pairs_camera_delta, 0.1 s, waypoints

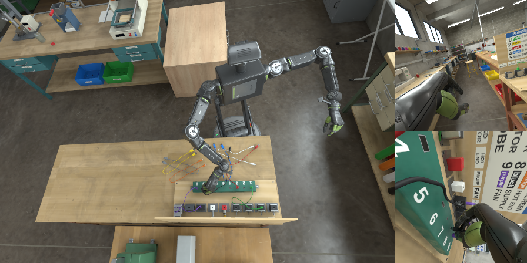R 40 374 1408, -68 34 65, -2 88 -48, 6, tips 14 36 124, 24 56 126, 6 58 125, -10 43 56, -22 42 51. L 787 5 1289, -21 84 51, -15 -54 83, 13, tips 15 -27 124, 15 -66 125, 7 -43 74, -10 -40 66, -22 -39 59. Base. Camera 1492, -15 -43 -89

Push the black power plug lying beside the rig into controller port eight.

R: position x=+2 y=+0 z=+6 grip=-6 thumb thumb_x=+3 thumb_y=+14 thumb_z=-4 index index_x=-2 index_y=-7 index_z=-3 middle middle_x=-1 middle_y=-6 middle_z=-3 ring ring_x=+0 ring_y=+0 ring_z=+0 little little_x=+0 little_y=+0 little_z=+0 | L: position x=+0 y=+0 z=+0 rotation rx=-0.1 ry=-0.1 rz=-0.4 grip=-1 thumb thumb_x=+0 thumb_y=+0 thumb_z=+0 index index_x=+0 index_y=+0 index_z=+0 middle middle_x=+0 middle_y=+0 middle_z=+0 ring ring_x=+0 ring_y=+0 ring_z=-1 little little_x=+0 little_y=+0 little_z=+0 | base forward=+0 left=+0 turn_left=+0.0
